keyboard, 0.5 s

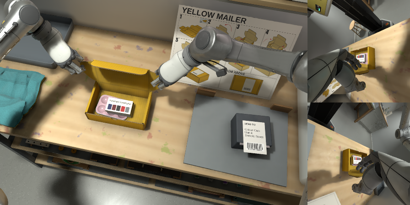R 63 788 479, -11 88 46, -81 18 -55, 46, tips 13 20 134, 25 82 135, 7 82 135, -11 44 71. L -256 789 541, 28 88 37, -54 -17 82, 47, tips 13 -19 134, 25 -82 135, 7 -83 135, -11 -43 71. Base. Camera 969, 2 90 44, 100 -2 0

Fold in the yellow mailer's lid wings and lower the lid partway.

R> a12 f14 w2 L> d11 f14 s2 x1
